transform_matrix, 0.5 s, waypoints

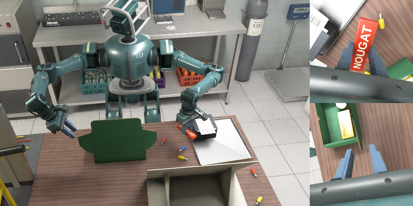R 594 -239 236, -2 52 -85, 100 2 -1, 32. L 517 275 141, 0 0 -100, 57 -82 0, 30. Base. Camera 1486 67 1132, -77 4 -64, 6 100 0
right matrix: -0.015 1.000 -0.020 0.594 0.853 0.023 0.522 -0.239 0.522 -0.009 -0.853 0.236; gripper: 0.032
left matrix: 0.824 0.567 -0.001 0.517 0.567 -0.824 0.001 0.275 0.000 -0.001 -1.000 0.141; gripper: 0.030
base: 0.000 0.000 0.000

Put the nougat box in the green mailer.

left matrix: 0.354 0.935 -0.005 0.474 0.935 -0.354 0.005 0.101 0.002 -0.007 -1.000 0.132; gripper: 0.028
